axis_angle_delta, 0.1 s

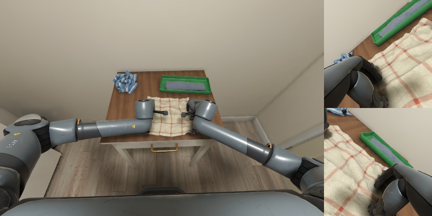R 532 -175 817, 2 0 -100, 100 0 2, 40, tips 17 17 123, 26 73 124, 6 75 125, -15 73 121. L 542 46 817, 2 0 -100, -100 -1 -2, 40, tips 17 -15 124, 26 -71 125, 6 -72 124, -15 -71 121. Base. Head -2 54. Camera 122 -2 1440, 59 -2 -81, -3 -100 0

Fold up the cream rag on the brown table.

right position: -0.1 -0.1 -0.4; rotation: -0.24 0.88 -0.41 0.1; gripper: 4.1; thumb: 0.0 -0.1 0.0; index: 0.0 0.0 0.0; middle: 0.0 -0.2 -0.1; ring: 0.0 0.0 0.0
left position: 0.1 0.0 -0.3; rotation: 0.63 -0.70 0.35 0.1; gripper: 1.0; thumb: 0.2 -2.3 -0.4; index: -0.1 1.1 -0.2; middle: 0.0 0.6 -0.1; ring: 0.1 0.5 0.0
base: 0.0 0.0 0.0
head: -0.1 0.0
